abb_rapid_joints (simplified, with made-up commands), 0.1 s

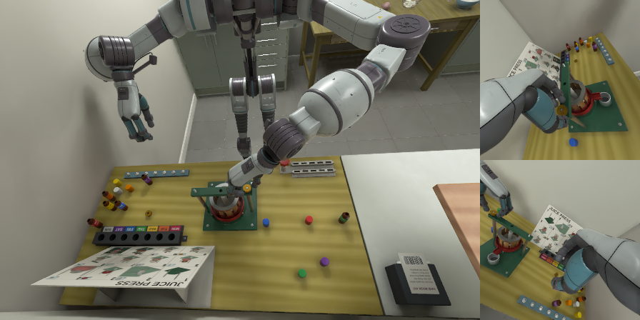R joints 40 68 -16 131 60 -89 43, 538 -350 368, 3 0 -100, 100 0 3, 41, tips 21 27 153, 34 89 154, 9 88 155. L joints 96 33 -97 89 101 -47 -19, 713 -13 238, 0 0 -100, -34 94 0, 32, tips 22 -31 153, 34 -83 154, 9 -83 154. Torso joints 571. Base. Camera 1045 54 899, -55 -12 -82, -2 99 -13
T_ROB_R: MoveAbsJ [40.4,68.2,-15.9,130.8,60.4,-89.3,43.3], v10, fine, tool0;
T_ROB_R: g_MoveTo 40.7;
T_ROB_R: Set_thumb [21.1,27.5,153.3];
T_ROB_R: Set_index [33.5,88.7,154.5];
T_ROB_R: Set_middle [9.2,88.4,154.7];
T_ROB_L: MoveAbsJ [95.7,33.4,-97.0,89.4,101.5,-47.2,-19.3], v10, fine, tool0;
T_ROB_L: g_MoveTo 32.2;
T_ROB_L: Set_thumb [22.4,-30.6,153.0];
T_ROB_L: Set_index [34.3,-83.3,154.2];
T_ROB_L: Set_middle [9.0,-83.1,154.5];
Set_torso [571.0];
Set_base [0.0,0.0,0.0];

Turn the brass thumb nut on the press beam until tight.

T_ROB_R: MoveAbsJ [40.5,68.2,-16.0,130.8,60.3,-89.4,43.3], v20, fine, tool0;
T_ROB_R: g_MoveTo 40.6;
T_ROB_R: Set_thumb [20.9,27.7,153.3];
T_ROB_R: Set_index [33.4,88.5,154.8];
T_ROB_R: Set_middle [9.1,88.6,154.8];
T_ROB_L: MoveAbsJ [100.3,34.2,-103.3,94.7,88.7,-41.5,6.6], v300, fine, tool0;
T_ROB_L: g_MoveTo 42.1;
T_ROB_L: Set_thumb [21.4,-26.5,152.9];
T_ROB_L: Set_index [33.5,-88.9,154.0];
T_ROB_L: Set_middle [9.0,-88.5,154.5];
Set_base [-0.1,-0.1,0.0];
